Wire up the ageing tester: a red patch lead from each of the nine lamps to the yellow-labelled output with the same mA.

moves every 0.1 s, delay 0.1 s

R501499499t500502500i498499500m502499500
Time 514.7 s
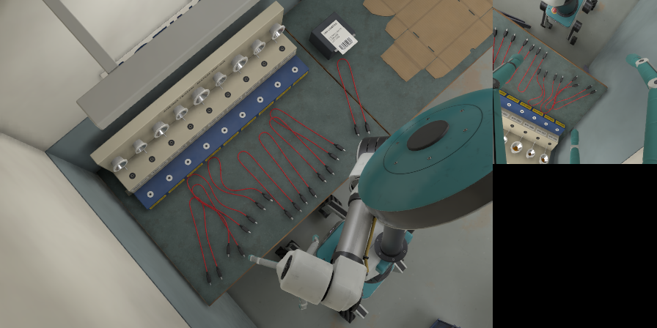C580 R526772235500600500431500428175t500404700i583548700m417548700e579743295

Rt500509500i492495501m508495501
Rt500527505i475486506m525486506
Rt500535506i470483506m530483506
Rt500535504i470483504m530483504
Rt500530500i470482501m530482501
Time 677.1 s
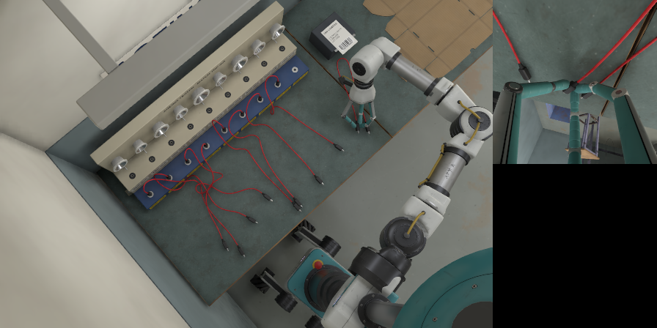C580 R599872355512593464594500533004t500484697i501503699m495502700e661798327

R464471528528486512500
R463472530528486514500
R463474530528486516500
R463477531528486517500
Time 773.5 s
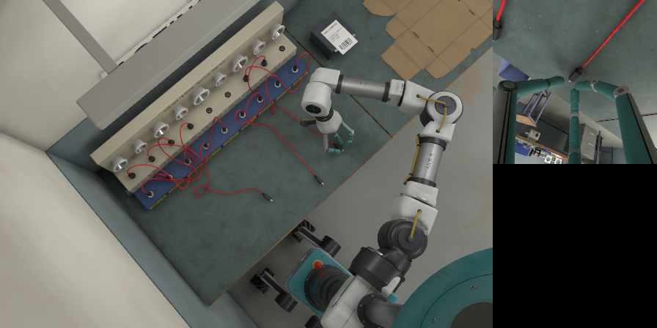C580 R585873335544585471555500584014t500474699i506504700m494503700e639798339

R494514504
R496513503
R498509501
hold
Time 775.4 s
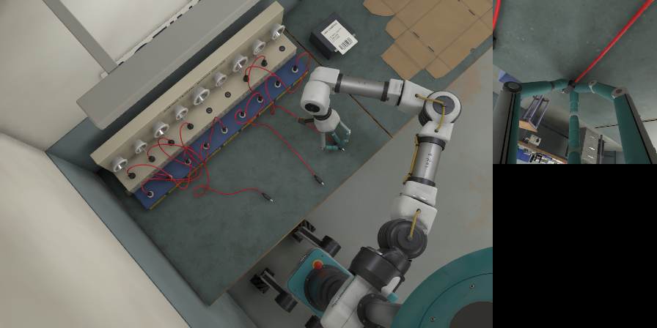C580 R582874337539588473557500582004t500483697i501503698m495502700e640798339

R443459507512497519500t500528489
R436457508513497521500
R433457508513496522500
R432458509514496523500
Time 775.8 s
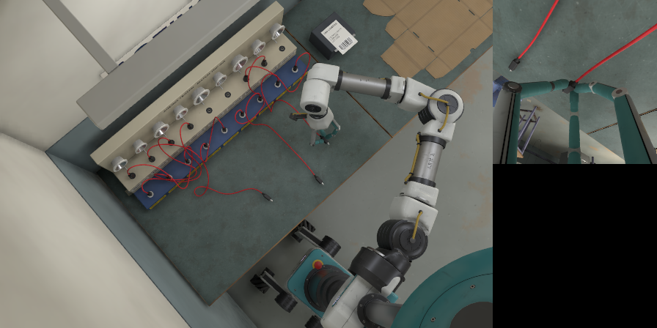C580 R562862341520597487554500584004t500483697i501503698m495502700e636793340

R431459510514496524500
R430463510514496524500
R429468510513496525500e485490503
R427475511514496525500
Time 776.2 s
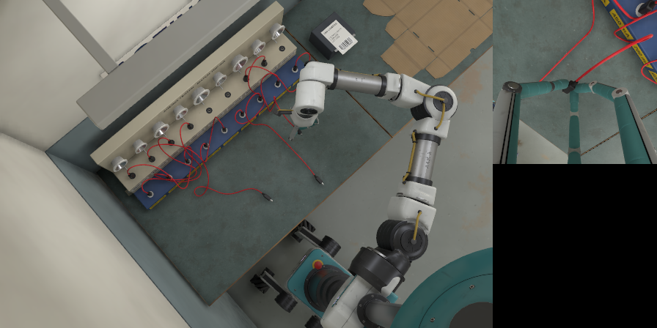C580 R538850346494600504550500586004t500483697i501503698m495502700e629789342

R425480511514496527500t500530488i461475473m544476471
R424486511514496527500t500535485i456473468m548473466
R423490512513496528500t500539482i452470463m553471461
R423492512513496528500t500541481i450469460m555470458
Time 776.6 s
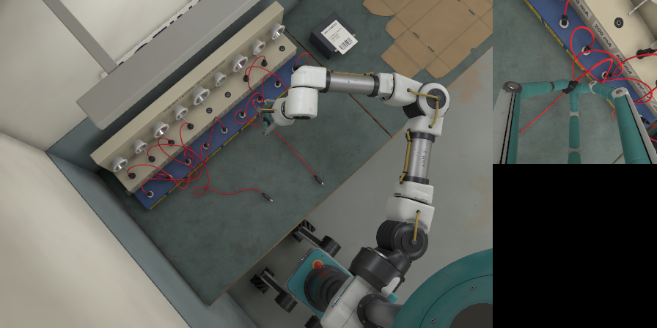C580 R511843352466592518546500589004t500483697i501503698m495502700e623789344

R423494513513496529500e483509503
R428500514513497529500m555470457
R436509516513498528500
R449515516512499525500
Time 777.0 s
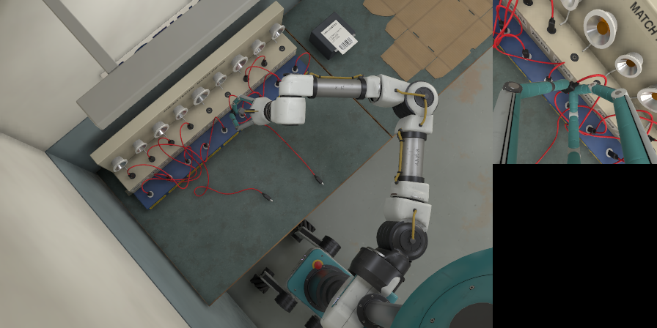C580 R484841358439574529543500590005t500484697i498503698m493501700e617792345

R462517513510499521500
R475513508507499515500i454469462
Rt500540481i455469462m558471457
R495502501t500533485i462473470m552476465
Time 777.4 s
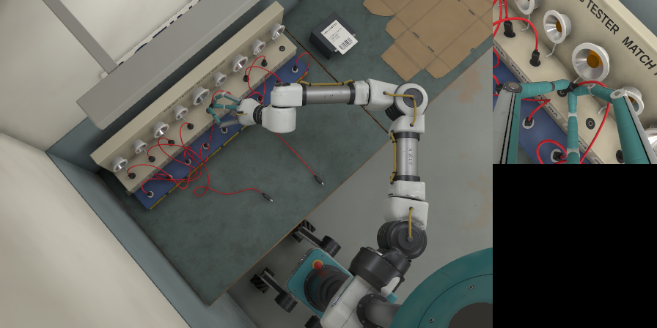C580 R471844363424555535542500591008t500484697i495503697m491500700e614798345

R499500499t500527490i470477478m546480473
Rm546480472
Rm546479472
Rt500528489
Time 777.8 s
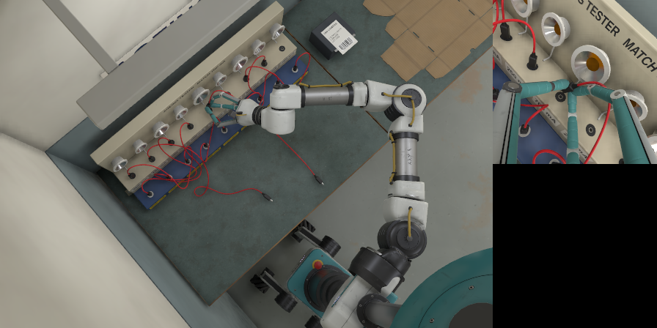C580 R470845364423554536542500591008t500483697i495503697m491500700e614798345

hold
hold
R501499498
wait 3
R500498498501500499500
R500498498503500498500
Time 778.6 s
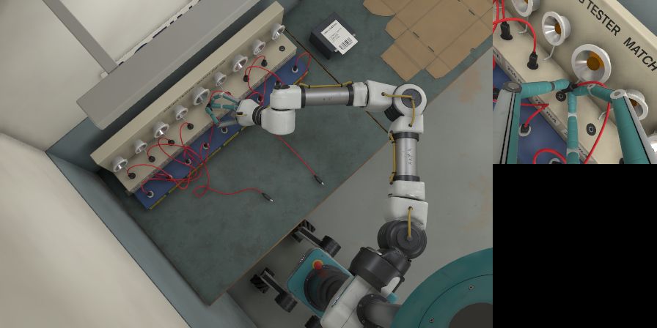C580 R471845363424554536542500591008t500483697i495503697m491500700e615798345

R499498497504500497500
R499499497505500496500
R499499497505500496500
R499499497505500496500
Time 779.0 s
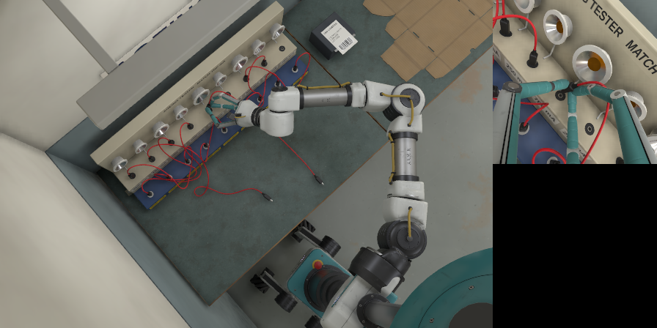C580 R470845363426555538542494591008t500483697i495503697m491500700e613798345

R499499497504500496500
R499498498504500496500
R499498498504500495500
R499499498505500495500
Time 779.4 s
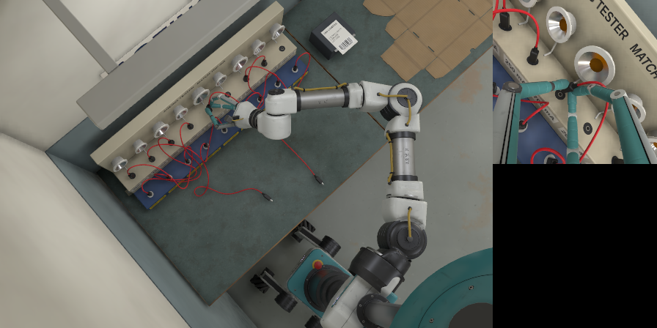C580 R470845363428557541541488590008t500483697i495503697m491500700e610797345

R499499497505500496500
R499499497505500496500
R499499497505500496500
R500499497505500496500
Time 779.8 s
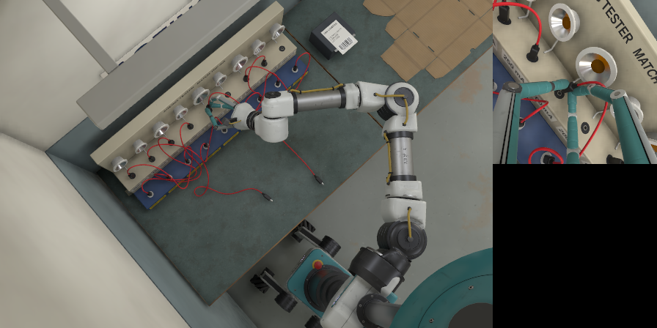C580 R470845363431558544540481589008t500483697i495503697m491500700e608796346

R499499497504500496500
R499499497504500496500
R499499497505500496500
R499499497505500495500
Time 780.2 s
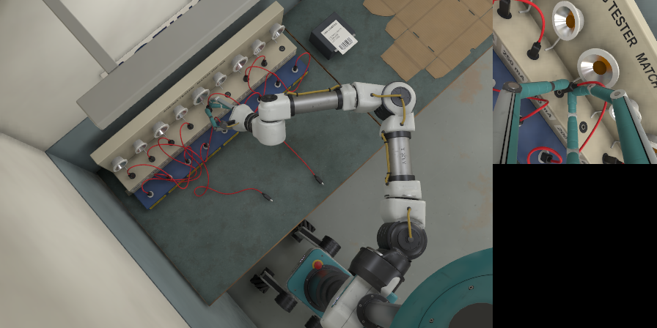C580 R470846363434559546539475588008t500483697i495503697m491500700e605795346

R499499497505500495500
R499499497505500496500
R499500497505500496500
R500500497504501496500
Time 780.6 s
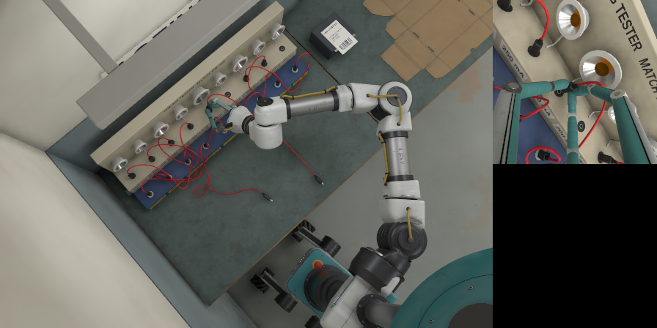C580 R470846362437560550538468587008t500483697i495503697m491500700e602794346

R500500497503501497500
R500502497
R500504498501500499500
R500505499
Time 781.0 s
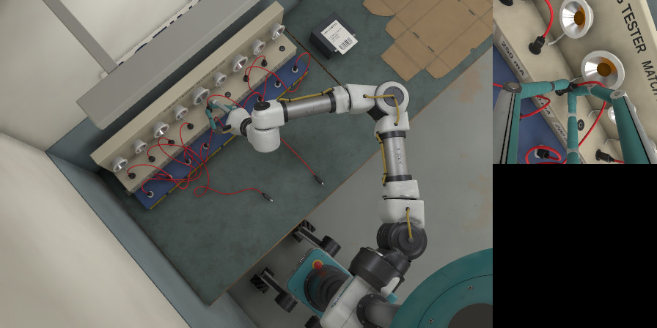C580 R470847362439560552538465586008t500483697i495503697m491500700e601794346

R500506499501500500500
R500506498502500500500e499500500
R500508497t500530488i467475475m548478470
R500509498502500499500t500534485i462473470m552475465
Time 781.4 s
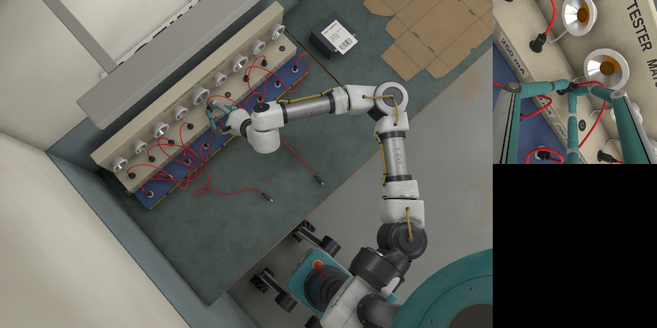C580 R470848362439559553538463585008t500483697i496503697m491500700e600794346

R500509499t500538482i458470465m556472459
Rt500540481i456469462m558471456
Rt500539482
R500506499
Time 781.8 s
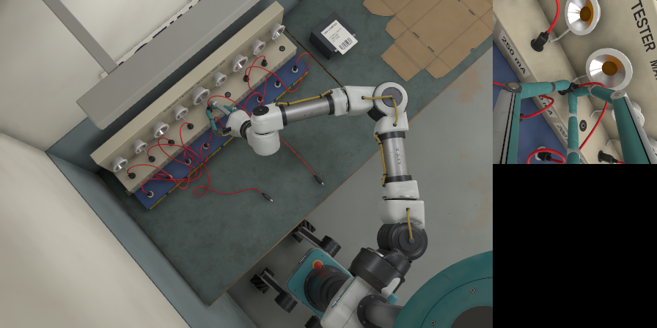C580 R470849362439558553538462585008t500485696i495504697m491501700e600794345

Rt500537483
Rm559470456
R500506499
R500508498501500498500
R500509498501500497500
R500511498
R500513499
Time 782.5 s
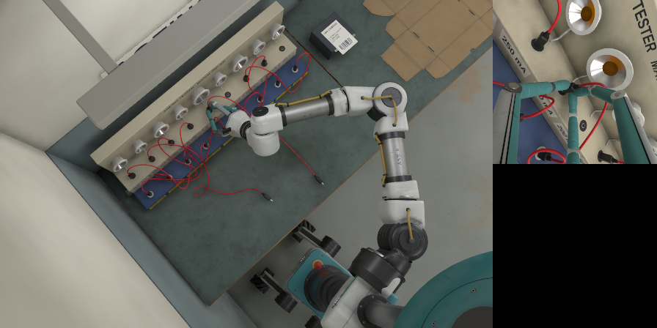C580 R470849362439558554537461584007t500485696i495504697m491501700e599794345

R500515499
R500515499
Rt500538482
R501509499
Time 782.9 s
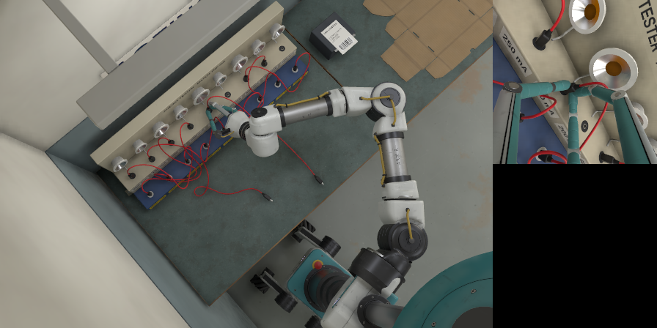C580 R469851362439558554537460584007t500486696i495505697m491502700e598794345

R501505499
R501500499499500499500
R501497498
R501496498498500500500
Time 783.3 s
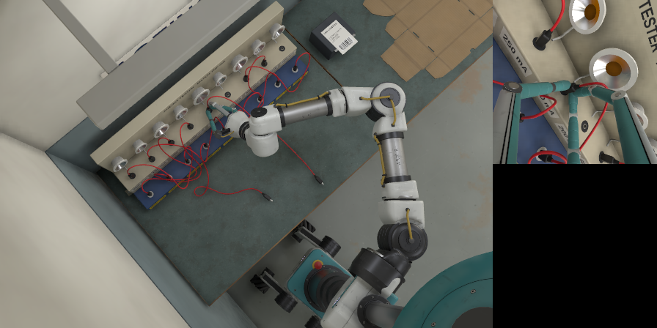C580 R469850362440559554537461584008t500486696i495505697m491501700e599794345

R501496498m559470456
hold
hold
hold
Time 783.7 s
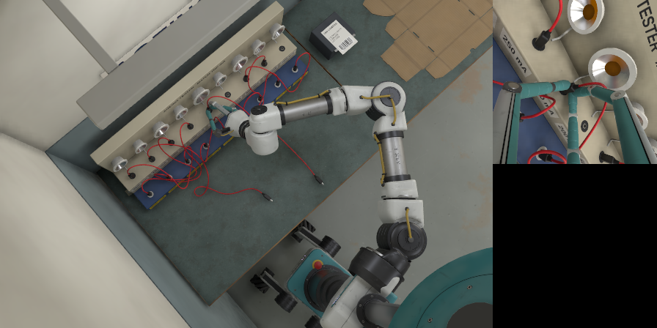C580 R469850362440560553537462585008t500485696i494504696m491501700e599794345

Rt500492500i511499503m503502499
Rt500488500
Rt500487500m503502499
Rt500493501
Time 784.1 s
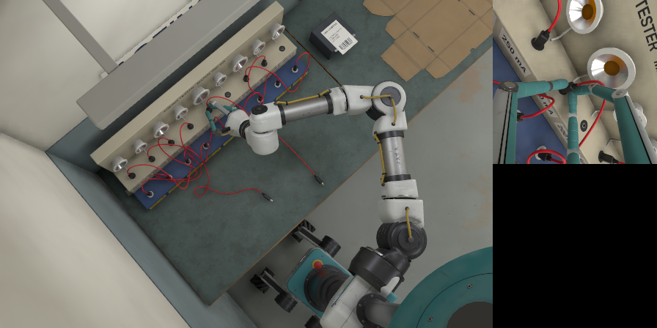C580 R470850362440560553537462585013t500476696i502505699m492503700e599794345

Rt500503501i506496501
Rt500507501i508493501
Rt500506500i510491501
Rt500503500i510489500
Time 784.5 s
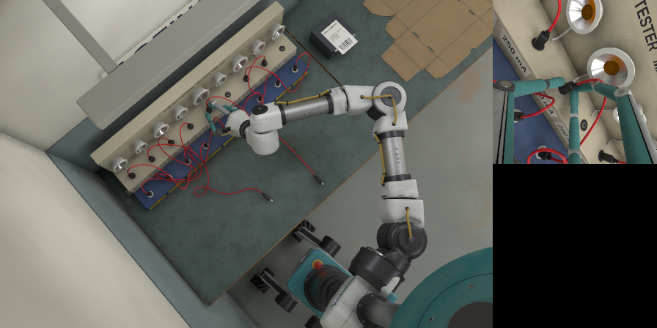C580 R470850362440560553537462585012t500477697i505505700m493503700e599794345

Ri508489500
Ri500493498
Ri493498498
Ri487502497
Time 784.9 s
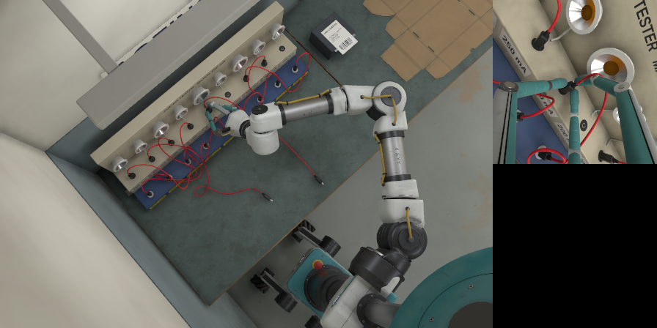C580 R470850362440560553537462585014t500479697i512499700m493503700e599794345

Ri482506496
Ri479507495m501500500
Ri480506494
Ri485499495m503499499
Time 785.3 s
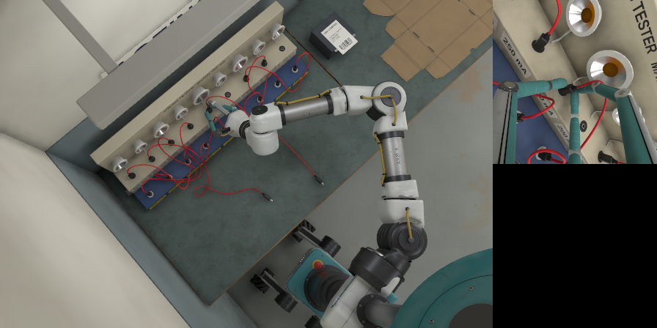C580 R470850362440560553537462585016t500479697i495510697m489504701e599794345

Rt500498501i504494500
Rt500496502i510492502
R504494496497501500500t500496502i510493502
R510487493491502499500t500497501i506496501m504501499
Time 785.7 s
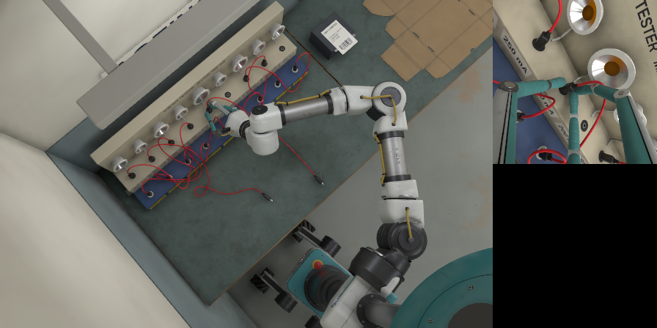C580 R470850362440560553537463585014t500476699i502506699m491504700e599794345

R516477489483503497500t500498501i505496501
R521471485475504493500i504494501
R523469481470504490500i501498500
R525471476468504486500i499501500
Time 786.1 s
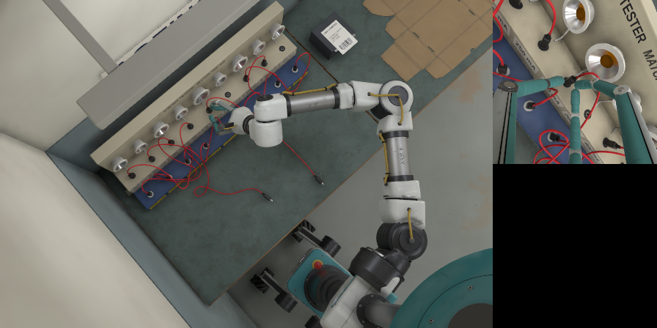C580 R476843357446574539539481590015t500474700i508501700m494505700e603790345

R529484464470505481500
R532502450475506476500i499502500e480490498
R535520439480506471500e470493497
R536530434483506468500e464497496
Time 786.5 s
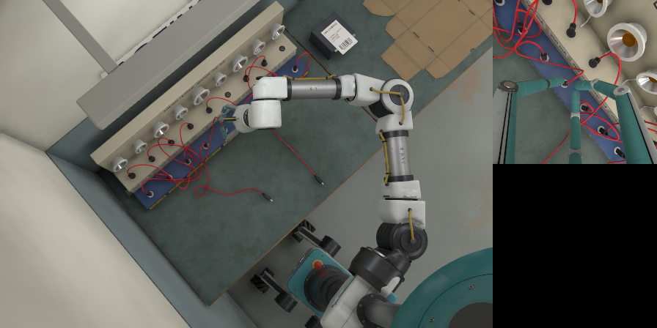C580 R487843342467593516543500590015t500474700i506503700m494505700e598786345

R538535433483507467500e462503495
R538537434483507467500
R538539434483507468500
R538540434483507468500
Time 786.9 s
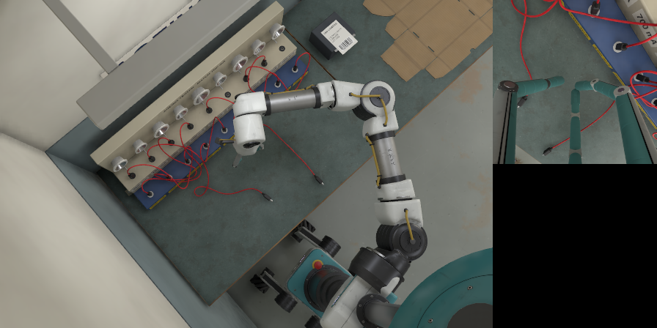C580 R502856319503600498550501586015t500474700i506503700m494505700e585788343

R538540437482507470500
R536540440483507471500
R531535449485505476500
R525529458487504481500
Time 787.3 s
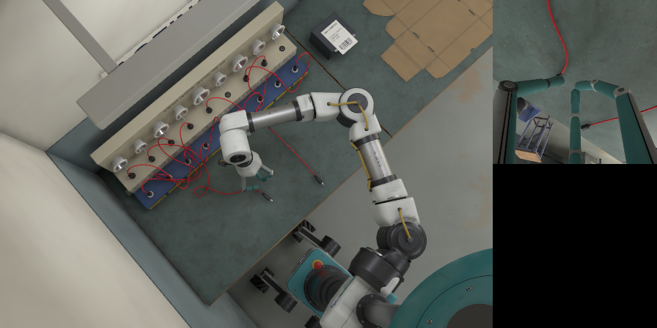C580 R515869298533591477557500582015t500474700i506503700m494505700e575798341

R517519472491503487500e492519496
hold
R504504493
hold
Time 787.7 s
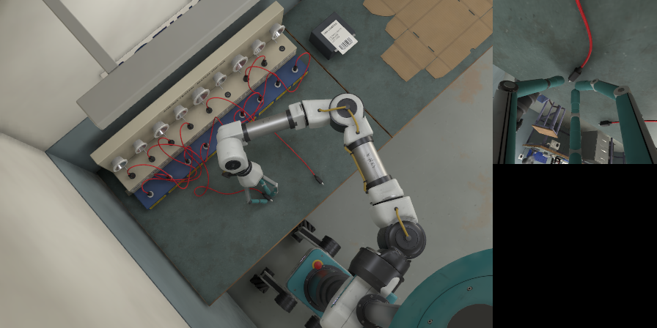C580 R520873290543585469559500581015t500474700i506503700m494505700e573803340

hold
hold
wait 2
R497504502
R495510505500499500500
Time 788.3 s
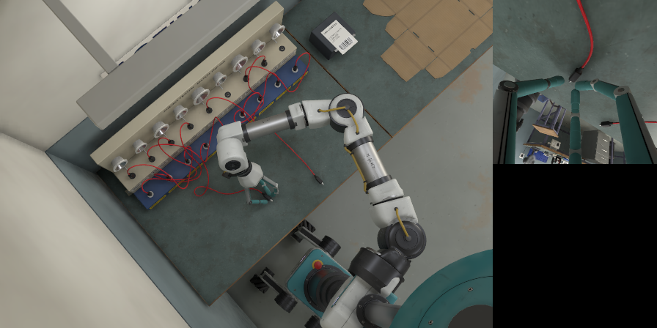C580 R520874290543585469559500581015t500474700i506503700m494505700e573803340

R494514505
R496514503
R498509500
hold
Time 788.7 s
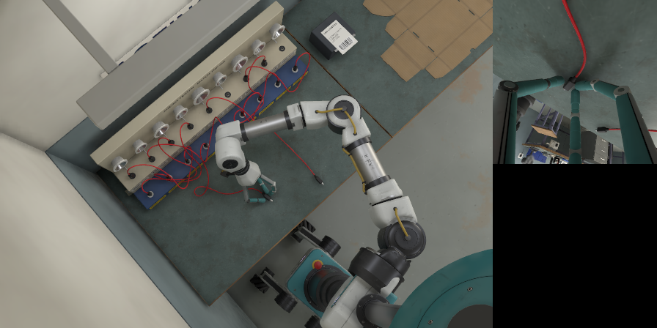C580 R518878292543585469558500581014t500474700i505503699m494505700e572805340

hold
hold
Rt500503500i499499501m503497500
Rt500505500i498498501m505496500
Rt500505500
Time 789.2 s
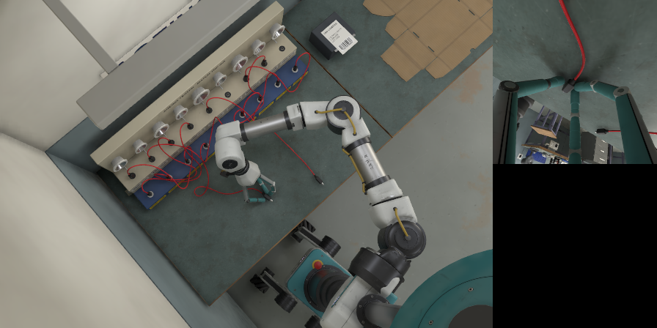C580 R518878292543585469558500581011t500477700i503503699m493503701e572805339

Rt500505500
Rt500501500i499499500m505498498
R501499498t500517494i479487489m526486487
R502491498502500503500t500534485i460476473m545475470
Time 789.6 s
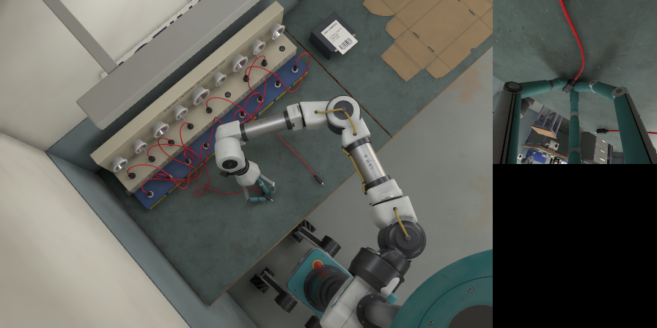C580 R518878292543585469558500581007t500480699i503502699m495502701e572805339

R501480501504500506500t500539482i453473466m550472464
R498468513508499512500t500530487i461477474m542477472
R495460528511499516500t500529488
R492455543514499520500
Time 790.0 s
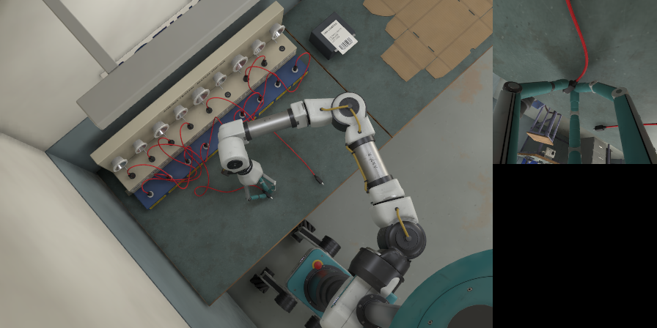C580 R517871296534591476557500582004t500483697i502502699m496502700e577800342

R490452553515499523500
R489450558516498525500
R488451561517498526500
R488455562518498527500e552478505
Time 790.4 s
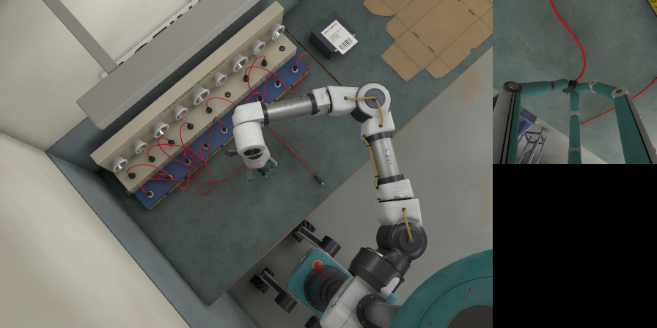C580 R512856316508599493556501583004t500483697i502502699m496502700e592790344

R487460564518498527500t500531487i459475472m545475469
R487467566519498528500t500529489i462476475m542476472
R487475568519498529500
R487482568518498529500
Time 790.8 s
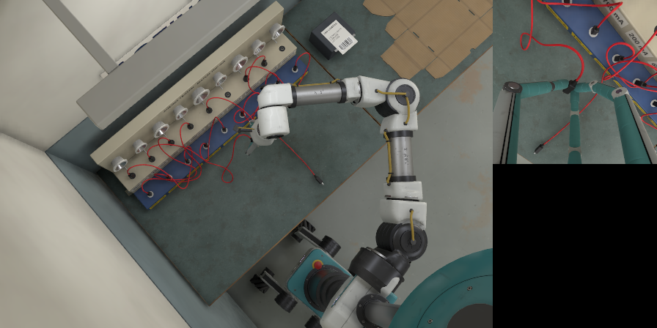C580 R506845339477596514554500584004t500483697i502503699m496502700e609786345

R486487568518498530500
R484491567518498530500t500533486i457474470m547473467
R482496564518498530500t500537483i453471464m551471461
R475503553517498528500t500541480i449469459m555468456
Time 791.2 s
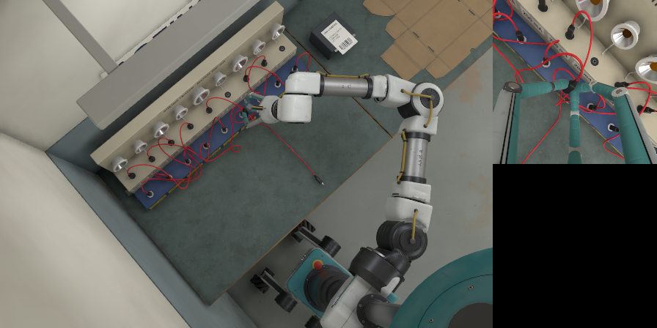C580 R499841363447579531552501585003t500483697i502503699m496502700e626792343

R470511540516499526500e516517497
R469515526513500522500e504513499
R473514515510500517500e498512501
R483509506
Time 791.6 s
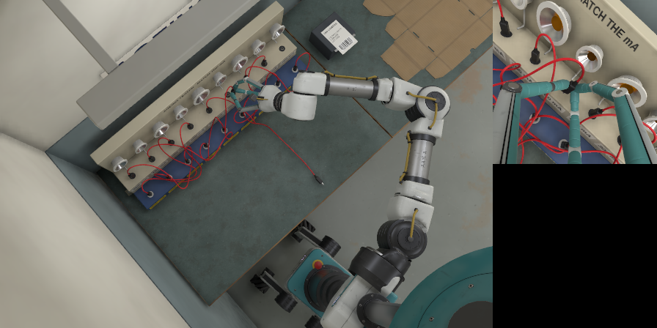C580 R489843376430557542551500586003t500484697i501503698m495502700e629797342

R491505501503499505500t500537483i453470463m553470459
Rt500530488i460474472m545474469
Rt500527490i463476476m542476472
Ri463476475
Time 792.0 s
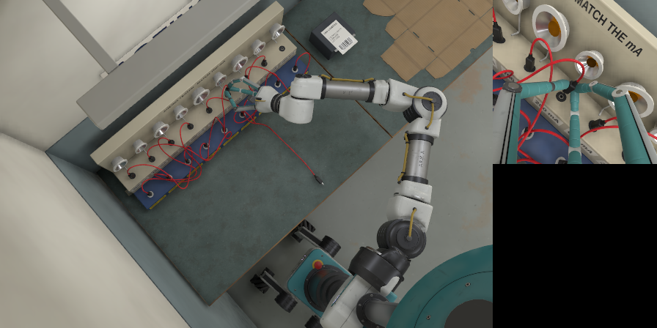C580 R487844377427553543551500586004t500484697i501503698m495502701e628798343

Rt500528489
R500499498501501500500
R500500498502501499500
R500501497504500498500
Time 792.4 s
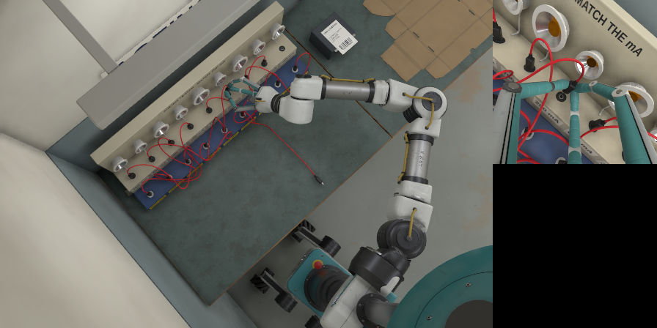C580 R487845377427553544551499586004t500483697i501503698m495502701e628798343

R499502497504500498500
R499503497505500498500
R499503497505500497500
R500503497505500497500
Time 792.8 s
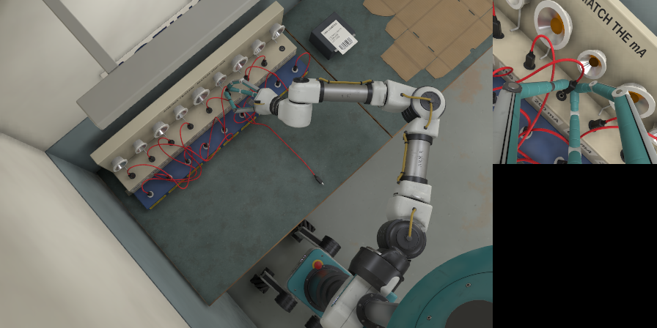C580 R486846377429552546551494586004t500483697i501503698m495502701e627798343

R500503496505500497500
R500503497504500498500
R500504497
R500504498
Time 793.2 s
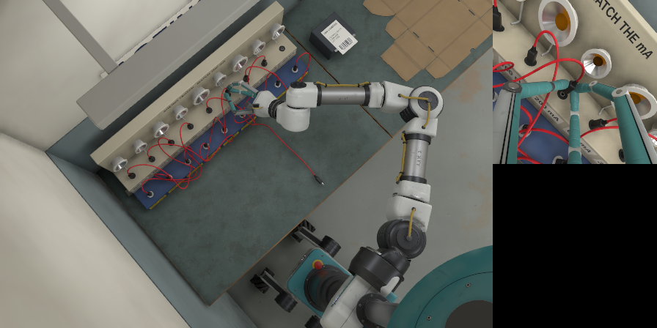C580 R486847376430552549551488585004t500483697i501503698m495502701e626799343

R500505498
R500505499
R500506499
R501507499
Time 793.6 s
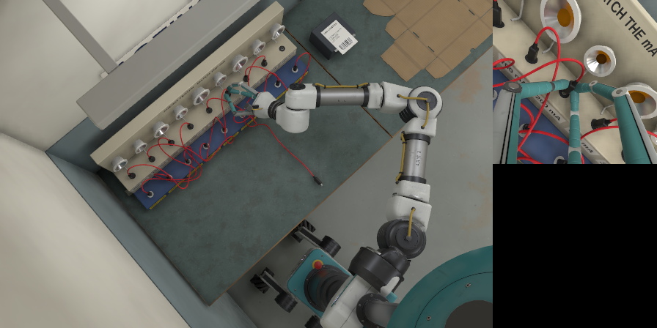C580 R486849376430552549551488585004t500483697i502503698m496502700e626799343

R501509499t500533486i457473470m547473467
R501510499t500537483i453471465m551470461
R501509499500500499500t500541480i449469459m555468456
hold
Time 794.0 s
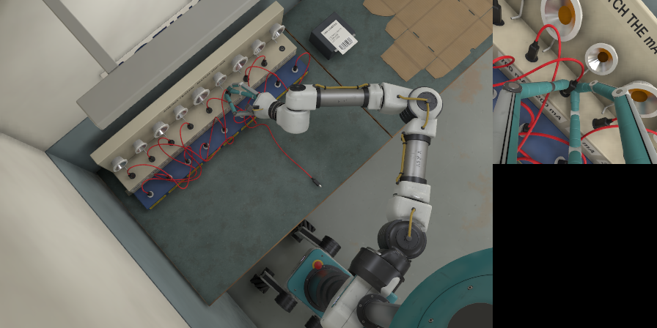C580 R486850376429551549551488585003t500484696i502503698m496503700e626800343

hold
hold
R500508500
R500509500499500498500
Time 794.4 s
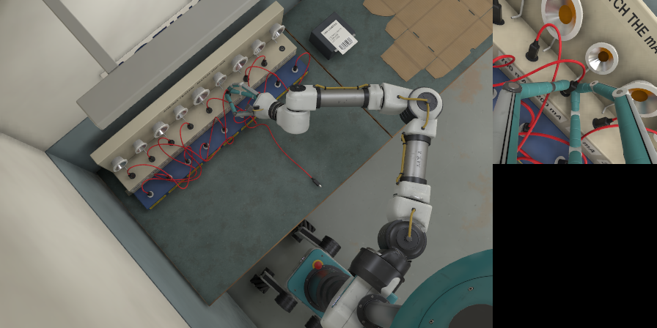C580 R486850376429551549551488585003t500485696i501504698m496503700e626800343

R500511500
R500513500
R501514500
R501515500
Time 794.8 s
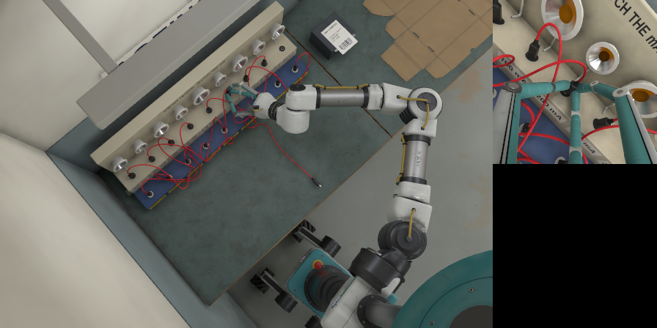C580 R486851376430552549550488586003t500486695i502505698m497504700e626800343

R501514501t500538482
R501511500i448467459
R501507500
R501503500
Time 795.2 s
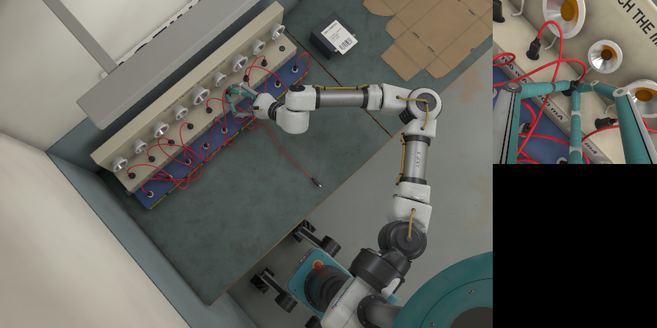C580 R486852376429551549550488586003t500486695i502504699m497504700e625801343

R501499499
R500497498
R500497498
R500497498
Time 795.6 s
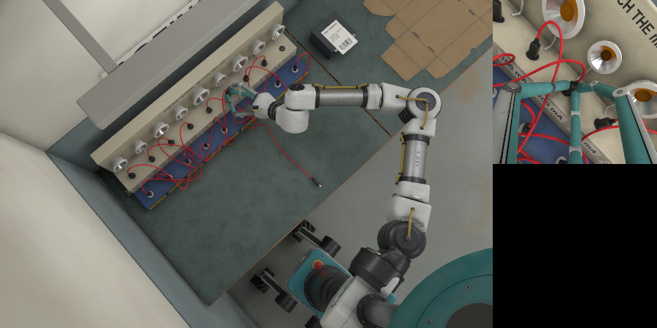C580 R486851376430553549550488586003t500485696i502504698m496504700e625800343

hold
hold
hold
hold
R500497498
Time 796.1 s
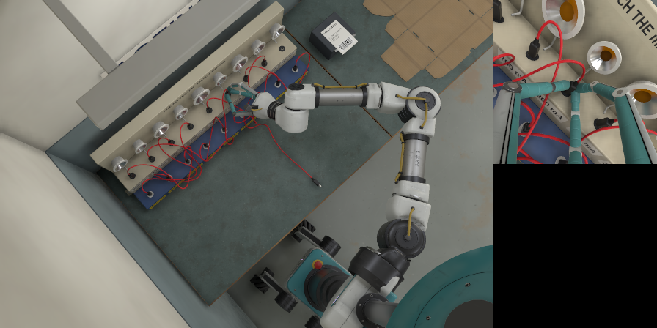C580 R486851376430553549550488586003t500485696i501504698m496504701e625800344

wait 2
Rt500492500i504499501m498500499
R500497498t500488500
Rt500486500m499500499
Rt500492501
